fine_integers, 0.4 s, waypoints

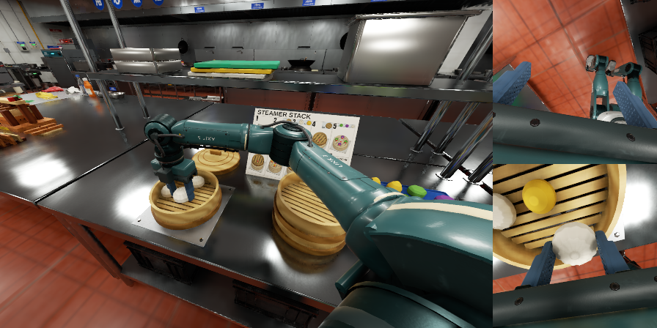R 529 -81 918, -1 -1 -100, -79 -62 1, 53. L 372 403 1208, 0 0 -100, 0 -100 0, 110. Base. Head -32 34. Camera 105 -47 1283, 70 -44 -56, -53 -85 0
52933,-8056,91761,28139,-13665,-96,5291,37210,40272,120799,-31406,-1,0,11000,0,0,0,-5576,5941

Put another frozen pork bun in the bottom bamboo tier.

54677,-4387,91077,28577,-13031,-28,4296,37186,40255,120813,-31415,-1,0,11000,-15,-5,-1,-5569,5941
